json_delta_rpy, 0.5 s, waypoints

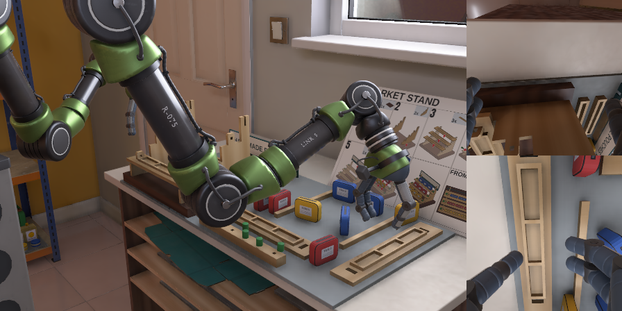R 499 -501 949, -1 0 -100, 14 99 0, 45, tips 0 -31 146, 12 31 147, -12 30 147. L 608 298 1000, 10 -29 -95, 95 -26 18, 126, tips 0 75 145, 12 -74 147, -12 -74 147. Base. Camera -421 -873 1419, 73 60 -33, 63 -78 -3

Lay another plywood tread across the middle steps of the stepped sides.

{"right": {"position": {"x": 7.0, "y": -20.1, "z": -10.2}, "rotation": {"roll": -0.5, "pitch": 0.0, "yaw": -3.8}, "thumb": {"thumb_x": 0.0, "thumb_y": 0.2, "thumb_z": 0.0}, "index": {"index_x": 0.0, "index_y": 0.5, "index_z": 0.0}, "middle": {"middle_x": 0.0, "middle_y": 0.8, "middle_z": 0.8}}, "left": {"position": {"x": -0.2, "y": 0.2, "z": 0.1}, "rotation": {"roll": 0.2, "pitch": -0.1, "yaw": -0.1}}, "base": {"forward": -0.3, "left": 0.8, "turn_left": 0.0}}
